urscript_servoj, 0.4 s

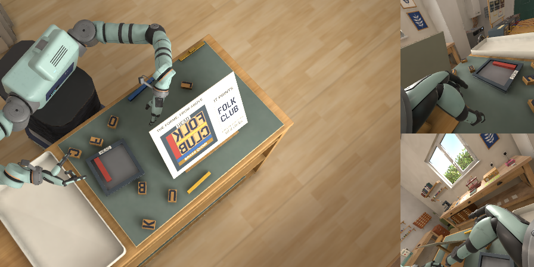R joints 93 119 -50 112 -44 33 -117, 529 -289 339, 29 95 -7, 94 -30 -17, 60, tips 13 -10 103, 13 88 104, 5 37 62. L joints 101 57 -46 87 133 -89 44, 581 63 154, -30 -30 -91, -71 71 0, 41, tips 13 -2 104, 13 -76 105, 5 -36 62. Torso joints 107. Base. Camera 1037 -435 1814, -14 31 -94, 84 54 6
servoj([1.6257, 2.0820, -0.8673, 1.9525, -0.7670, 0.5682, -2.0459]) # right
rq_move(65) # right
set_thumb([0.013, -0.010, 0.103]) # right
set_index([0.013, 0.088, 0.104]) # right
set_middle([0.005, 0.037, 0.062]) # right
servoj([1.7562, 0.9900, -0.8071, 1.5137, 2.3211, -1.5470, 0.7724]) # left
rq_move(124) # left
set_thumb([0.013, -0.002, 0.104]) # left
set_index([0.013, -0.076, 0.105]) # left
set_middle([0.005, -0.036, 0.062]) # left
set_torso([0.107])
set_base([0.000, 0.000, 0.0000])

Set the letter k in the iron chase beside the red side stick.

servoj([1.3169, 1.8362, -0.7368, 1.7548, -0.1994, -0.0639, -1.7024]) # right
rq_move(64) # right
set_thumb([0.013, -0.010, 0.104]) # right
set_index([0.013, 0.089, 0.104]) # right
servoj([1.7559, 0.9905, -0.8068, 1.5147, 2.3215, -1.5468, 0.7728]) # left
rq_move(125) # left
set_index([0.013, -0.077, 0.105]) # left
set_base([0.000, 0.000, -0.0001])
